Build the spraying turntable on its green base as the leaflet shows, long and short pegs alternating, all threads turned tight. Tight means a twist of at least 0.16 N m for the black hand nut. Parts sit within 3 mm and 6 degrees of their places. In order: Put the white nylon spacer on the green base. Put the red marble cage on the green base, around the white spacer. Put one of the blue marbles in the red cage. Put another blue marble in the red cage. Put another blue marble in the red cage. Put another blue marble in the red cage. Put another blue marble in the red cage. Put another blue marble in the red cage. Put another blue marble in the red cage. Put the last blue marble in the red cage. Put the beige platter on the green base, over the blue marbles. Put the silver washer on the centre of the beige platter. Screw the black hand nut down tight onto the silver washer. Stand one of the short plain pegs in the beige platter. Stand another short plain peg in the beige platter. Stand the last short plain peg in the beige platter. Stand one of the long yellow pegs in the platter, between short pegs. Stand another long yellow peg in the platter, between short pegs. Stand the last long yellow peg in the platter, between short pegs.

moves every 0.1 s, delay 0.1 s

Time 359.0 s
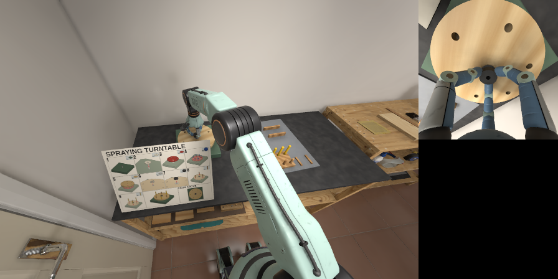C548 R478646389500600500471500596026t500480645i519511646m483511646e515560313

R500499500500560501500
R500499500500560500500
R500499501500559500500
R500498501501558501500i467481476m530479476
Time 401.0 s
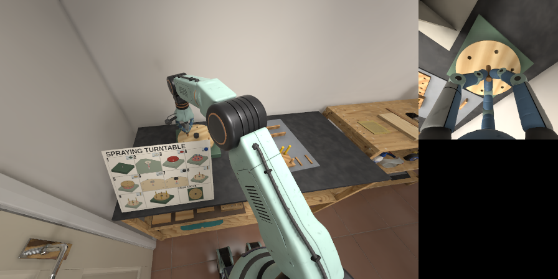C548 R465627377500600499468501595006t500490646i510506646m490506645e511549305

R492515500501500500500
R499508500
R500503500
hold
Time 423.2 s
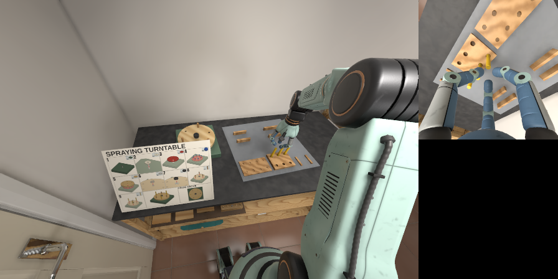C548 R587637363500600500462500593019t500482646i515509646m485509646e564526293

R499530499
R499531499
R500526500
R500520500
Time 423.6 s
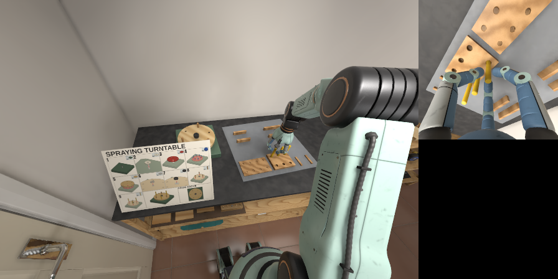C548 R587649363500600499462501592019t500482646i515509646m485509646e565530298

R500514500
R500506500
hold
hold
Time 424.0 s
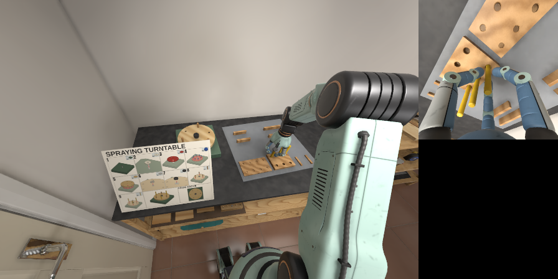C548 R587654363500600499462501593019t500482646i515509646m485509646e566533301

R500500500t500505500i496498500m503498500
hold
Rt500505500i496498500m503498500
Rt500505500i496497500m504498500
Rt500505500i496497500
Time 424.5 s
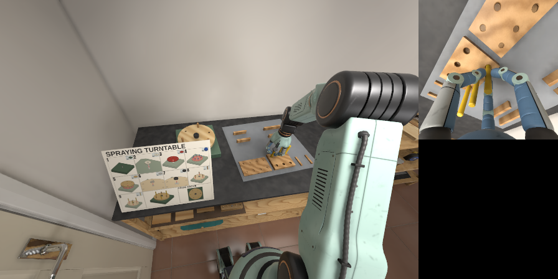C548 R587654363500600499462501593012t500487647i512507646m487507646e566533301

Rt500501500i499499500m501500500
Rt500506496i492495494m508495495
Rt500512493i484491489m515491490
Rt500516491i480489486m519488487
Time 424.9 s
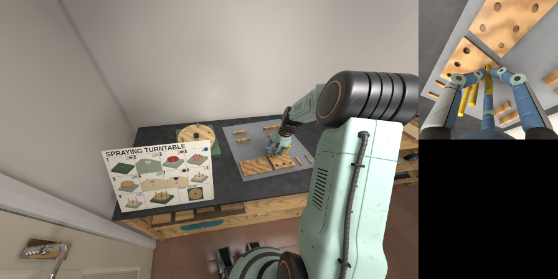C548 R587654363500600499462501593009t500489647i510506647m488507647e566533301

Rt500515491
Rt500514492
Rm519490488
hold
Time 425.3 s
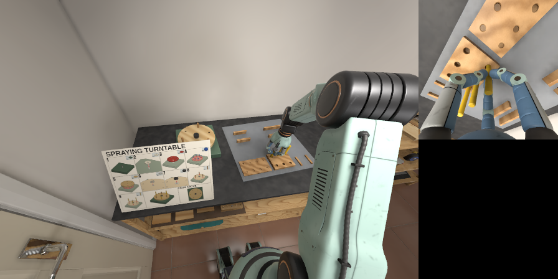C548 R587654363500600499462501593006t500490646i509506646m489506646e566533301

R500499500
R500494500
R500485500
R498471501
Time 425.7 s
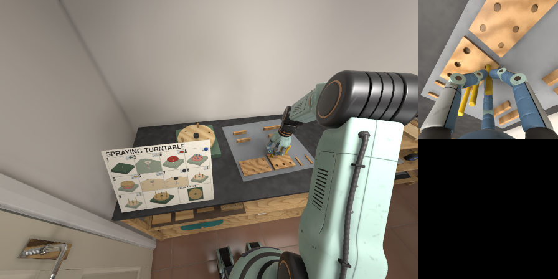C548 R587653363500600499462501593006t500491646i509506646m489506646e565532300

R493460503
R481459507
R469465512
R457477518
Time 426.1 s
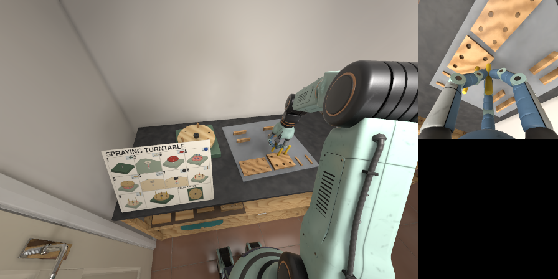C548 R583638364501600500462500593006t500491646i509506646m489506646e562526295

R451490520
R450498521
R449500521
R449500521
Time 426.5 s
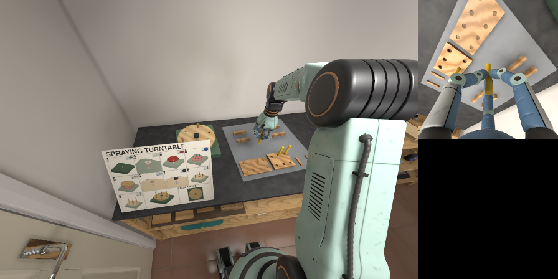C548 R563631372501600499462501593006t500491646i509506646m489506646e554527296

R448500521
R448500521501500501500
R449501521
R449501521
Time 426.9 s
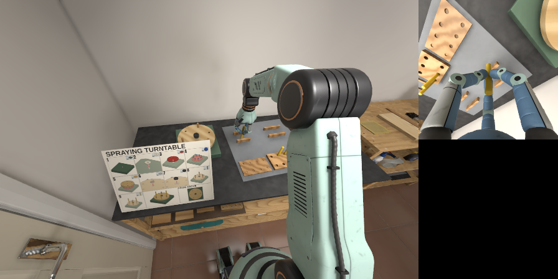C548 R540631381501600499462501592006t500491646i509506646m489506646e545533302

R449500521
R449500521
R450501521
R453501520
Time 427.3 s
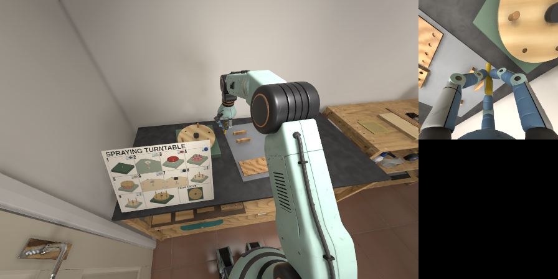C548 R517631390501600499462501592006t500491646i509506646m489506646e535543309

R457500518
R469500512
R481501507
R492500503
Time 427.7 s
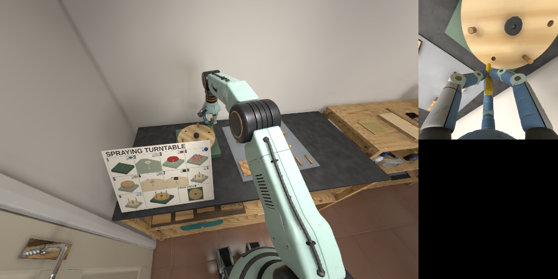C548 R499631397501600499462501592006t500491646i509506646m489506646e526557316

hold
hold
hold
hold
hold
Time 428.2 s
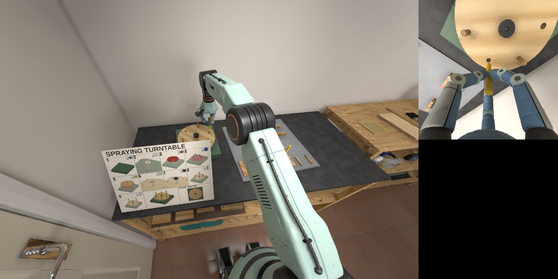C548 R497632398501600500462501592006t500491646i509506646m489506646e525559316

hold
R499506500
R499511499
R499514499i481491487m519490487
R499512500
